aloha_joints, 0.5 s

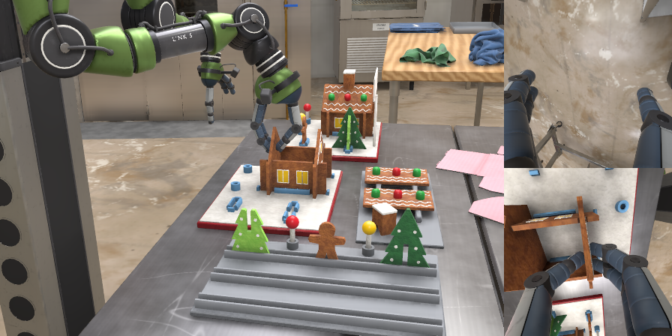R joints -41 0 96 -24 -70 -135, 422 33 978, -8 0 -100, -100 2 8, 2, tips 0 -11 145, 12 8 147, -12 9 147. L joints 82 -3 89 0 -103 -1, 134 597 911, 6 38 -92, -14 -91 -39, 126, tips 0 75 145, 12 -74 147, -12 -74 147. Torso joints 841. Base. Camera 653 -1046 1334, -24 91 -35, 97 24 -3
[1.431, -0.050, 1.551, -0.004, -1.800, -0.012, 1.00, 0.000, 0.075, 0.145, 0.012, -0.074, 0.147, -0.012, -0.074, 0.147, -0.721, 0.007, 1.670, -0.427, -1.226, -2.349, 0.02, 0.000, -0.011, 0.145, 0.012, 0.008, 0.147, -0.012, 0.009, 0.147, 0.841, 0.000, 0.000, 0.000]

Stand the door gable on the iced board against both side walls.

[1.431, -0.050, 1.551, -0.004, -1.800, -0.012, 1.00, 0.000, 0.075, 0.145, 0.012, -0.074, 0.147, -0.012, -0.074, 0.147, -0.722, 0.008, 1.724, -0.420, -1.277, -2.373, 0.12, 0.000, -0.019, 0.145, 0.012, 0.018, 0.147, -0.012, 0.018, 0.147, 0.841, 0.000, 0.000, 0.000]
